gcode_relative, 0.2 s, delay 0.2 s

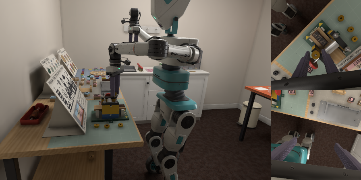R 262 -216 1196, 0 0 -100, 0 -100 0, 128. L 458 116 971, 0 0 -100, 64 77 0, 40. Base. Camera 655 1122 1327, -29 -91 -31, -96 29 5

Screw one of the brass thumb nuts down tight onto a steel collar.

T2 G91 G1 X0.5 Y-0.1 Z0.3 A0.0 B-0.1 C25.2 S39.7
